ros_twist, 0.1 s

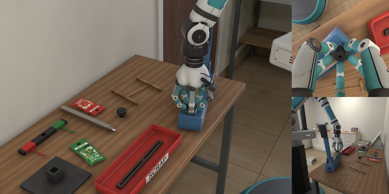R 303 387 88, 0 0 -100, 90 43 0, 35, tips 0 -26 146, 24 -8 147, 15 20 146, -15 21 146, -25 -8 146. Base. Camera -346 1079 731, 66 -52 -54, -63 -78 -3

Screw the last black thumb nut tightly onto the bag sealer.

twist: {linear: {x: -0.008, y: -0.004, z: 0.002}, angular: {x: 0.00, y: 0.01, z: 1.97}}
gripper: {position: 0.036}
thumb: {thumb_x: 0.000, thumb_y: 0.000, thumb_z: 0.000}
index: {index_x: 0.000, index_y: 0.000, index_z: 0.000}
middle: {middle_x: 0.000, middle_y: 0.000, middle_z: 0.000}
ring: {ring_x: 0.000, ring_y: 0.000, ring_z: 0.000}
little: {little_x: 0.000, little_y: 0.000, little_z: 0.000}
cmd_vel: {linear: {x: 0.000, y: 0.000}, angular: {z: 0.00}}
